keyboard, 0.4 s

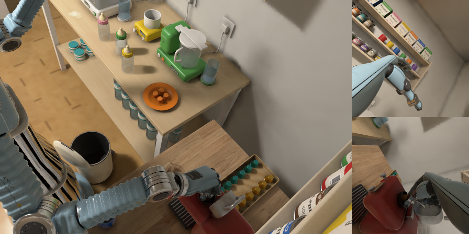R 211 830 283, 29 88 -37, 79 0 61, 2, tips 17 69 127, 17 107 127, 7 68 80, -9 62 64, -21 61 55. L -128 476 884, 81 -2 -59, -52 43 -73, 108, tips 16 -23 126, 25 -155 127, 7 -155 127, -11 -156 122, -28 -156 103. Camera 1994, 11 83 55, 99 -13 0

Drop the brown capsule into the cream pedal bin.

R> a23 r48 w30 q4 x2 thumb 0 1 2 index 1 -1 0 middle 0 -2 -1 ring 0 1 -3 little -1 1 -1
